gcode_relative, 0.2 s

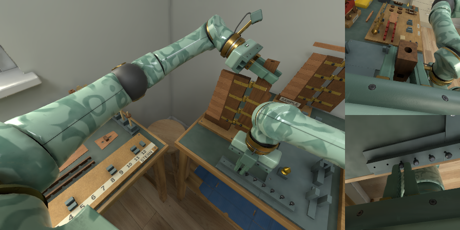R 462 -50 39, -10 2 -100, -21 -98 0, 7. L 619 -30 276, -20 -93 -32, -98 21 0, 22. Base. Camera 183 39 483, 61 34 -71, 48 -88 0

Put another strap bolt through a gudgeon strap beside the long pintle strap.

T1 G91 G1 X-0.5 Y0.5 Z5.1 A0.0 B0.0 C0.0 S0.0
T2 G91 G1 X0.0 Y0.0 Z0.0 A0.0 B0.0 C0.0 S19.9
